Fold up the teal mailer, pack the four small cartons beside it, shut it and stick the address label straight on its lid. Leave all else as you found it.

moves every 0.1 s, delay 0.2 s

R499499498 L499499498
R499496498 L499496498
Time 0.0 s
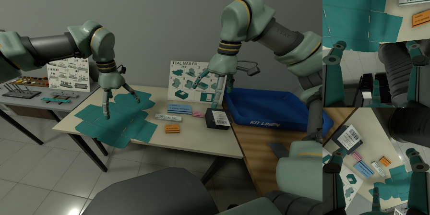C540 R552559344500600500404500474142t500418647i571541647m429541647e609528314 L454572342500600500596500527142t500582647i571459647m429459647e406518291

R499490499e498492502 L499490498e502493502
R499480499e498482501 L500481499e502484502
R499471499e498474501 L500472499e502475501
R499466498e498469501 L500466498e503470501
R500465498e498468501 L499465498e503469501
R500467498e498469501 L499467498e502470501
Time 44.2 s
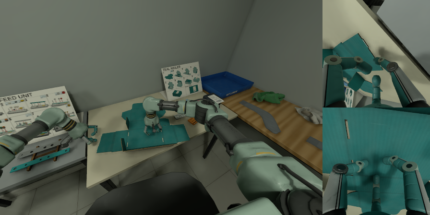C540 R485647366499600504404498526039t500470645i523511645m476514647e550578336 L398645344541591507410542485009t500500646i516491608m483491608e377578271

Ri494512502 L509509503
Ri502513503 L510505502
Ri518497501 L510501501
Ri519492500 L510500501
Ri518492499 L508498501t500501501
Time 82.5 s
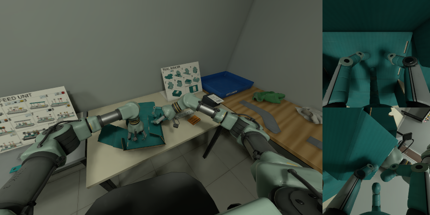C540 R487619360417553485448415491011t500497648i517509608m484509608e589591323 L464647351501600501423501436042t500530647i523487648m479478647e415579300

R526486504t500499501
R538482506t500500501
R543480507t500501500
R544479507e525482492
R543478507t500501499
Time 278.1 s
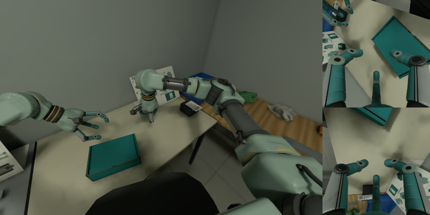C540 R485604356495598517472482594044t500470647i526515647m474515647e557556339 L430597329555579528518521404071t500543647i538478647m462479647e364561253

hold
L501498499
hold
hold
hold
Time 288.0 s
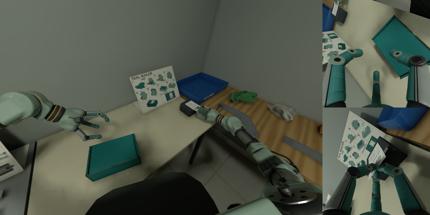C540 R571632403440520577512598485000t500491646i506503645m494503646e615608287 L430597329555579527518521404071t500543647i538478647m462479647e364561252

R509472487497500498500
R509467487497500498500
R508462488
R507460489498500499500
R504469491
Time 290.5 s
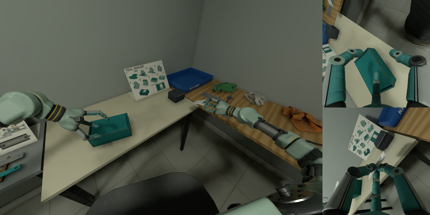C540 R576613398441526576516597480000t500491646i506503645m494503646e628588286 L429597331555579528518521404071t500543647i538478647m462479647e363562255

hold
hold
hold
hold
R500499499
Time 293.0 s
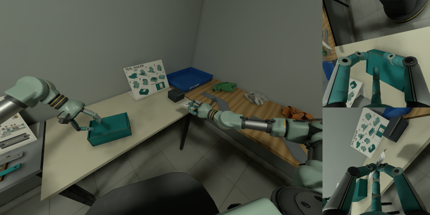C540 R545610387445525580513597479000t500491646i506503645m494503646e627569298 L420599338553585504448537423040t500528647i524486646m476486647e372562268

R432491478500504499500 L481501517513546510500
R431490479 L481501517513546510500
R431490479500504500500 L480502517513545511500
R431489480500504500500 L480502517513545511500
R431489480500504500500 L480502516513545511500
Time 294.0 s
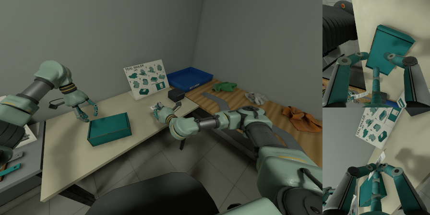C540 R489603371455526585512597477000t500491646i506503645m494503646e582580330 L403602352517598489413520545040t500528647i524486647m476486647e392560289

R430495480500504500500e416504511 L481501515513545510500
R431498480e417504504 L482501514513543510500
R431502479500503500500e419504498 L487500509510532508500
R432506479500503500500e421506492 L493499504
R433511479500504500500e423510485
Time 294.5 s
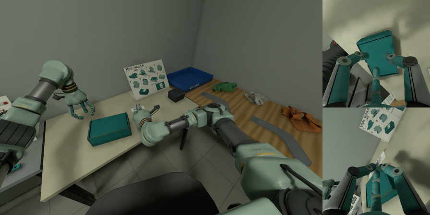C540 R462602363459526587511597477000t500491646i506503645m494503646e549581334 L395603359501600501453499588040t500528647i524486647m476486647e394566290

R434515480500504500500e427514479
R436519480e430517473
R440521481500503500500e437518470
R457516485
hold
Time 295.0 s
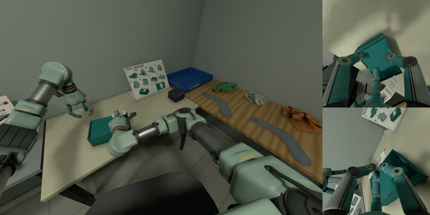C540 R435608356463526589510597476000t500491646i506503645m494503646e520586326 L393603360498600505463495593040t500528647i524486647m476486647e394567290

R492502496
hold
hold
hold
hold
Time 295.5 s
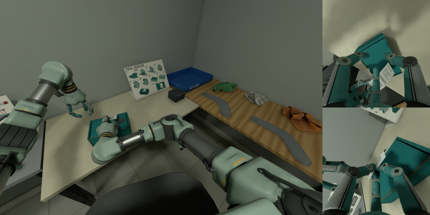C540 R427611353464526590510597476000t500491646i506503645m494503646e514588322 L393603360498600505463495593040t500528647i524486647m476486647e394567290

hold
hold
R503498499
hold
hold
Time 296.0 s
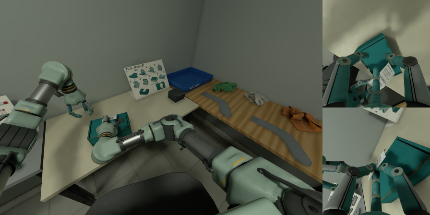C540 R427611353464526590510597476000t500491646i506503645m494503646e514588322 L393603360498600505463495593040t500528647i524486647m476486647e394567290

hold
hold
R498515507
R496531513e499522489 L505499499
R497537512e499525487 L520505505
R499531506e499520489 L537512512
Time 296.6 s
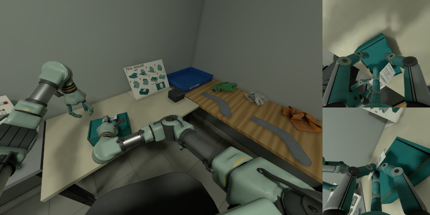C540 R427613354464526590510597476000t500491646i506503645m494503646e514588322 L393603360498600505463495593040t500528647i524486647m476486647e394567290

R501524500e500516491 L552517518
R502519497e500513492 L558519520
R502512497 L557521519
L551524517
R501501498 L537527511
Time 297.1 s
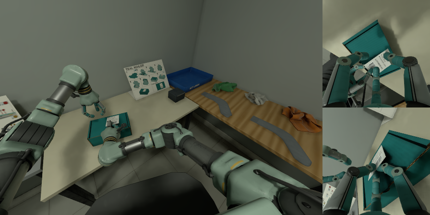C540 R426625356464526590510597476000t500491646i506503645m494503646e514596318 L408609366498600505463495593040t500528647i524486647m476486647e402570295

L523529506
L512528502
L505528499
L503523499
L502520498
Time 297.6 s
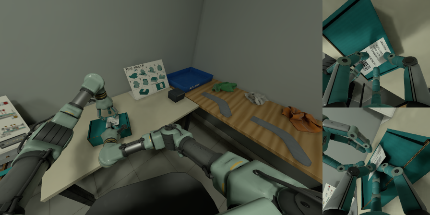C540 R426627356464526590510597476000t500491646i506503645m494503646e514597317 L420621370498600505463495593040t500528647i524486647m476486647e412577299

L502515498
L501512498
L501511498
L501511498
L501510497
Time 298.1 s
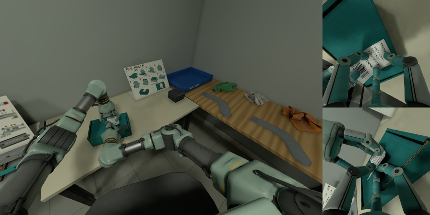C540 R426627356464526590510596476000t500491646i506505646m494505646e514598317 L420627371498600505463495593040t500528647i524486646m476486646e413580298

L501509497
Lm499500501
hold
Li501500502
Lm498500502
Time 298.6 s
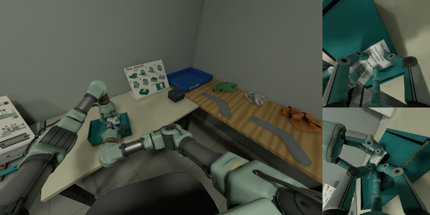C540 R426627357465527590511596475001t500491647i506506646m494506647e514597318 L420628371498600505463495593040t500528647i524486645m476486646e413580299

Rt500509495i491492494
Rt500504497i496495496m505494495
Rt500496499i505500499m496500499
Rt500490500i511503501m490503500 Li501501503
Rt500490500i512504501m488503500
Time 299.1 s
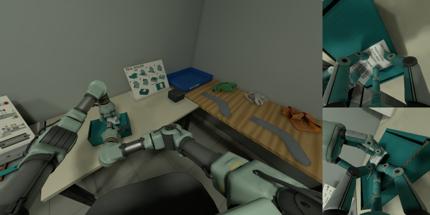C540 R426627357465527590510596475003t500489647i506507646m494507646e514597318 L420628371498600505463495593040t500528647i524486646m477486646e413580299

Ri512503501m488503500 Lm497499502
Ri510503501m489503501 L501507498500500500500i502500502
Rt500499500m497502501
Rt500501500i505502501 Li503500501
Rt500501500
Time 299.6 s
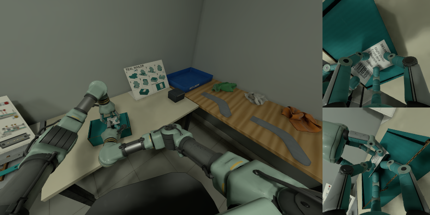C540 R425626357464526590510597476027t500479647i520510646m481509646e514597318 L420628371498600505463495593039t500528647i523486647m476487647e413580300

Ri501501500 Li504500501
Ri500501500m502501500 Lm497498501
Ri499501500
Ri498501500m502501500 Lm496498501
Ri497501500m502501500
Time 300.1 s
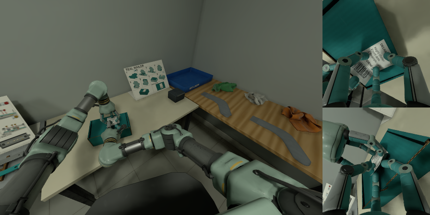C540 R425626356464526590510597476026t500480646i521510647m482510647e514597318 L420628371498600505463495593039t500528647i524486646m477487646e414580299

Li503500502
R503500496i497502500m502502500
R504501493i497502500 Lm495498502
R505501489 Li504499502
R506501488
R507502485i499502501 Lm495497502
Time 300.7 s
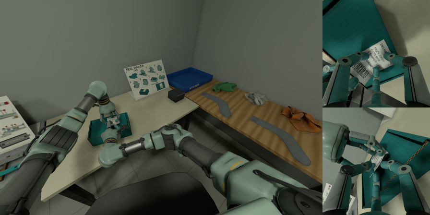C540 R426626355464526590510597476023t500480647i517510646m484510646e514598318 L420628371498600505463495593039t500528647i524486646m476486646e414580299

R508501481e501501500
R510500474m499502501e499500500
R513498468m499503501e500498501 Li505500502
R514495464i501500500m499500500e499497501
R515494464e497496501
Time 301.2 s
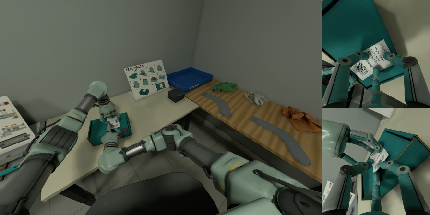C540 R429627348464526590510597476023t500480647i516511647m484511647e515598318 L420628371498600505463495593039t500528647i524486646m476486646e414580299

R511496472i501499499 Lm494497502
hold
hold
R502499498
Li506499502
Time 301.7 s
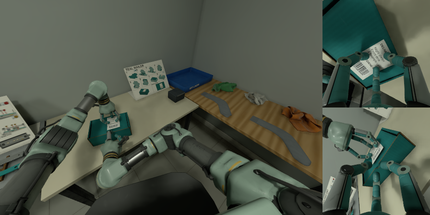C540 R433625338464526590510597476023t500480647i517510646m483510647e514597318 L420628371498600505463495593039t500528647i524486646m476486646e414580299

hold
L500506497
L500498497m493497502
L501490496
L503488492
L505488487i503499501m497498501
L507491482i497500499m503501499
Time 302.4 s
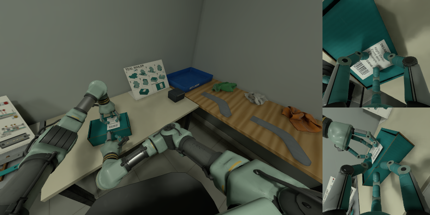C540 R433625337464526590510597476023t500480647i517510646m483510647e514597318 L420627370498600504463495593045t500528647i528486648m472484648e413580298

L508495480i496501499m505502499
L506502485
L504509491i498501499
L502513496m502501499
L502513498
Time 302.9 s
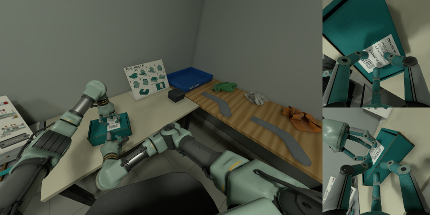C540 R433625337464526590510597476023t500480647i517510646m483510647e514596318 L422626365498600505463495593042t500528647i526486647m474485647e408583295

hold
L501507498i499500500
hold
L501504499i499499501m500500501
L501497499i499498501
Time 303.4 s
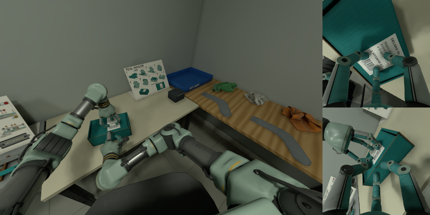C540 R433625337464526590510597476023t500480647i517510646m483510647e514597318 L422629365498600505463495593040t500528647i525487646m476486646e408584295

L502489497
L505486490m500500501
L507487482
L507496482i500501500
L505506487
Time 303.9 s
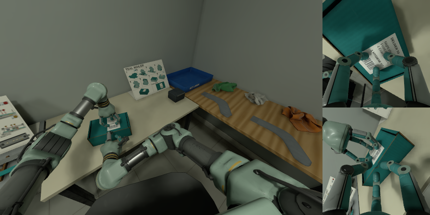C540 R433626337464526590510596476023t500480647i517510646m483510647e514597318 L423626363498600504463495593040t500528647i524485647m476486647e406583293

L503512494
L502513498
L502509499
hold
Lm499500500
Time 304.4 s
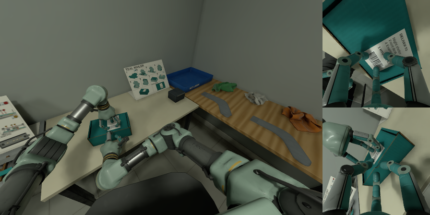C540 R433625337464526590510597476023t500480647i517510646m483510647e514597318 L424628360498600505463495593040t500528647i524486647m476486647e405586292

hold
hold
R514488500t500491500i508504500m492504500 L501499499t500508500i508494501m491495501
R528476500t500483500i515508500m485508500e517482518 L501493499t500518500i517489501m481489501
R540466500t500476500i521512500m479511500e524472526 L501485499t500520499i521487500m479487500
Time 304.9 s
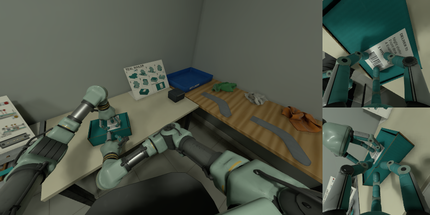C540 R433625337464526590510597476023t500480647i517510646m483511647e514596319 L424629361498600505463495593040t500528647i524486646m476486646e405586293

R545462500e526466527 L501476497t500511499i519489499m481489499
R547461499e526463526 L495467489t500502500i505497499m495497499
R545462499i504502500e524462523 L487462478i497502500m503502500
R533473498 L478461467
R519484498m499501500 L472462460m505503501
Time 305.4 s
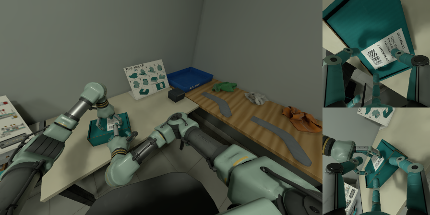C540 R448613337464526589510597476072t500455647i538522646m462522647e524583328 L423622358498600505463495593083t500546646i544474646m455474646e400581291

L469463455
R503496499 L467464453i499501500
L467464452
L467463452e459467461
L468463452e462466459
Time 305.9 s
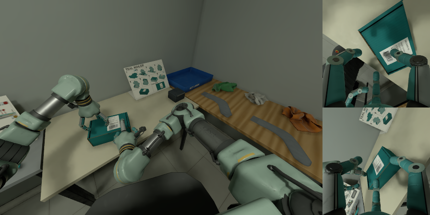C540 R455608337464526590510597476074t500455647i539522646m461522647e526578331 L413609345498600505463494593075t500545647i540477646m461477647e386573282

L469465455e467467460
L478474467e478476471
L488485480
hold
hold
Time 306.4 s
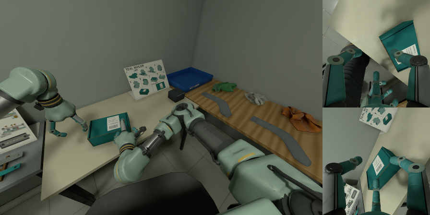C540 R455608338464526590510597476074t500455647i539522646m461522647e526579331 L400596327498600505463494593075t500545647i539477646m461478647e370559265

hold
hold
L501498499
hold
L501498500
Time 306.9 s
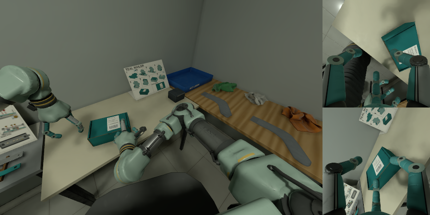C540 R455608338464526590510597476074t500455647i539522646m461522647e526579331 L400595326498600505463495593075t500545647i539477646m461478647e370559264

R502498498
hold
hold
hold
R501498498
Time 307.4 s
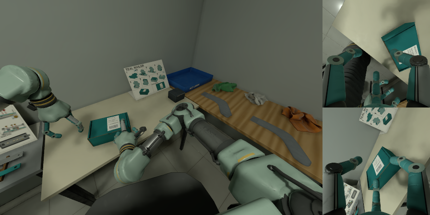C540 R455608337464526590510597476074t500455647i539522646m461522647e526579331 L400595326498600505463495593075t500545647i539477646m461478647e370559264

hold
hold
hold
hold
hold
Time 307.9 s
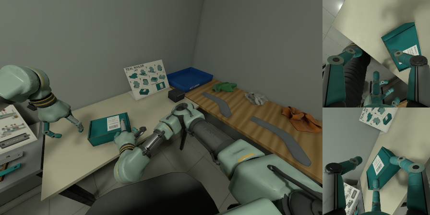C540 R455608337464526590510597476074t500455647i539522646m461522647e526579331 L400595326498600505463495593075t500545647i539477646m461478647e370559264

done
